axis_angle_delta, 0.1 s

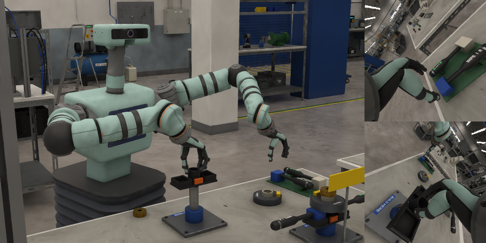R 480 -92 173, 1 0 -100, 30 95 0, 28, tips 13 16 104, 18 57 105, 3 58 105. L 494 380 96, 0 0 -100, -22 -98 0, 62, tips 13 -2 104, 18 -77 105, 3 -77 105. Base. Camera 1329 -1124 638, -64 74 -23, 76 65 -1

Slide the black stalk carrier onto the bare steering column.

right position: 0.0 0.0 -1.6; gripper: 1.4; thumb: 0.1 1.7 -0.4; index: 0.0 -1.1 -0.3; middle: 0.1 -0.6 -0.2
left position: 0.0 0.0 0.0; gripper: 6.3; thumb: 0.0 0.0 0.0; index: 0.0 0.0 0.0; middle: 0.0 0.1 0.0
base: 0.0 0.0 0.0
